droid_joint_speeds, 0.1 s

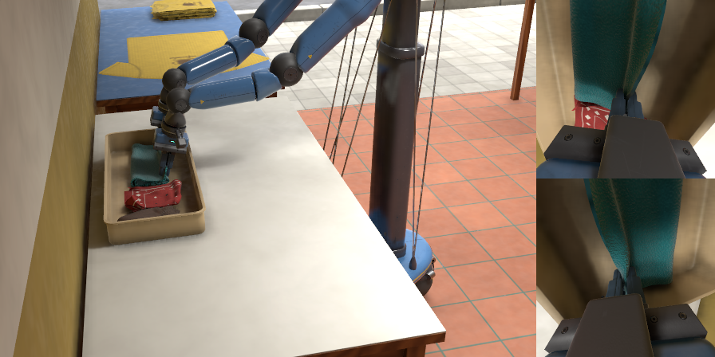R joints -20 47 33 -8 -66 -61, 704 -16 31, 28 -3 -96, 95 -10 28, 10. L joints -5 42 44 0 -69 -91, 723 163 32, 28 -3 -96, -95 10 -28, 7. Torso joints 691. Base. Camera 934 1900 909, -26 -85 -47, -95 30 -2

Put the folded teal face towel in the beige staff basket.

[0.00, -0.03, 0.06, 0.00, -0.03, 0.00, 0.94, 0.00, -0.03, 0.05, 0.00, -0.01, 0.00, 0.94, 0.000, 0.000, 0.000, 0.00]
